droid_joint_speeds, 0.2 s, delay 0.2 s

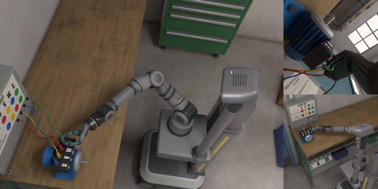R joints 30 54 85 87 -44 -4 -101, 615 314 173, 96 29 4, -29 96 -1, 8, tips 13 28 104, 20 48 105, 5 48 105. Torso joints 347. Base. Camera 318 751 1285, -1 -55 -84, -99 -12 9

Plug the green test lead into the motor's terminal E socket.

[0.00, 0.02, 0.00, 0.01, -0.01, -0.01, 0.00, 1.00, 0.000, 0.000, 0.000, 0.000, 0.000, 0.000, 0.000, 0.000, 0.000, 0.000, 0.000, 0.000, 0.00]
